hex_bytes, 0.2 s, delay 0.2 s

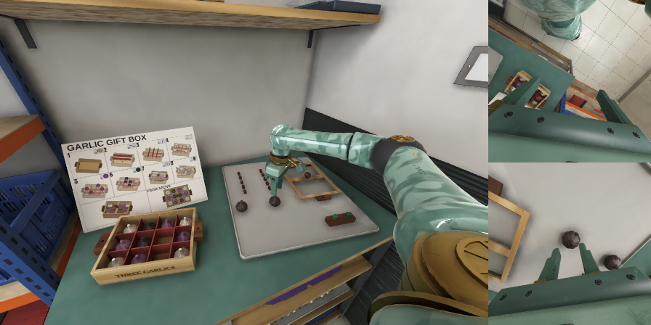R 121 453 542, 0 100 0, -56 0 -83, 36. L -260 117 -22, 0 100 0, -76 0 -65, 110. Base. Head -40 32. Camera 534, 0 53 85, 100 0 0

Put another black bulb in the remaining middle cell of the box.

7F780F8488008017E2C7B800800800800800800000800800800800800
